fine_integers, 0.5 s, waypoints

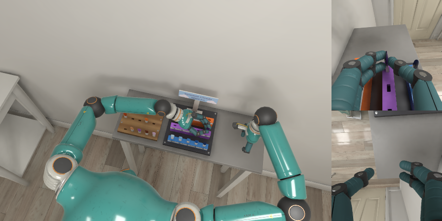R 454 -371 179, 1 0 -100, 99 11 1, 44, tips 0 -31 145, 12 30 146, -12 31 147. L 490 -206 101, 9 -88 -47, -99 -5 -11, 1, tips 0 9 145, 12 -8 147, -12 -9 146. Base. Camera -31 -174 1198, 44 14 -89, 34 -94 2
45371,-37071,17935,20975,23320,59,4442,0,-3116,14525,1151,3019,14630,-1152,3052,14668,48955,-20554,10104,15793,-16095,10606,79,0,937,14534,1151,-825,14705,-1152,-878,14615,0,0,0

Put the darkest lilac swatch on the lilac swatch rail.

45397,-37088,17906,20976,23321,60,4460,0,-3126,14521,1151,3031,14623,-1151,3064,14662,48954,-20561,9516,15792,-16092,10602,0,0,257,14253,1152,-161,14408,-1151,-408,14432,-3,-12,0
